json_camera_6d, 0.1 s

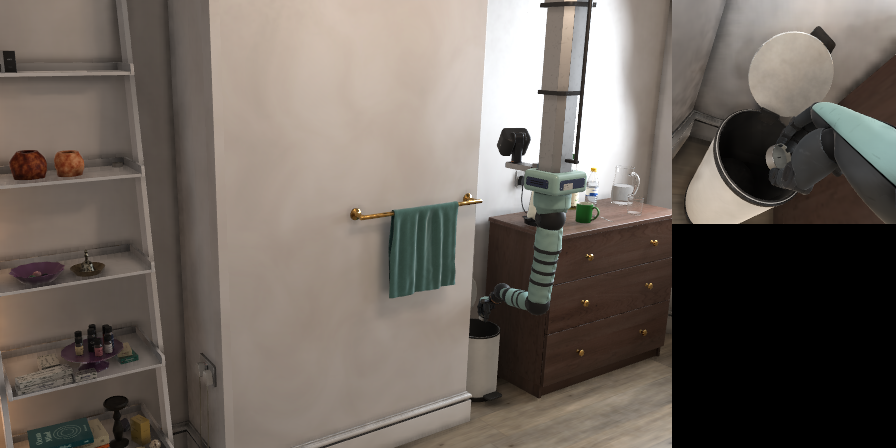R 712 447 3374, -5 90 43, -21 -43 88, 31, tips 14 23 124, 22 69 125, 5 69 125, -12 43 56, -28 40 51. Base. Camera 1703, 1 -97 -25
{"arm": {"position": [0.712, 0.447, 3.374], "rotation": [-0.977, 0.045, -0.209, -0.208, -0.426, 0.881], "gripper": 0.031, "thumb": [0.014, 0.023, 0.124], "index": [0.022, 0.069, 0.125], "middle": [0.005, 0.069, 0.125], "ring": [-0.012, 0.043, 0.056], "little": [-0.028, 0.040, 0.051]}, "base": [0.000, 0.000, 0.000]}

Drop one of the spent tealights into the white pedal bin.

{"arm": {"position": [0.696, 0.450, 3.415], "rotation": [-0.975, 0.048, -0.217, -0.218, -0.393, 0.894], "gripper": 0.017, "thumb": [0.016, 0.035, 0.122], "index": [0.021, 0.061, 0.124], "middle": [0.005, 0.064, 0.124], "ring": [-0.012, 0.042, 0.056], "little": [-0.027, 0.040, 0.051]}, "base": [0.000, 0.000, 0.000]}
